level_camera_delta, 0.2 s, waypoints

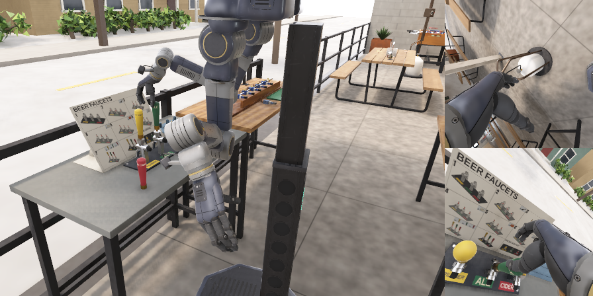R -329 431 1408, 0 100 -1, -79 1 61, 55, tips 19 9 125, 24 79 126, 7 79 125, -10 41 65, -22 39 59. L 32 470 608, 69 69 23, 22 -50 84, 96, tips 15 12 123, 21 -106 124, 4 -106 125, -13 -107 122, -28 -104 102. Base. Camera 682, 1 42 91, 100 -3 0

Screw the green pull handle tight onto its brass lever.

R498499514500489501493t496507500i500501500m500500500r500499500l500500500 L500500500500500500500 B500500500
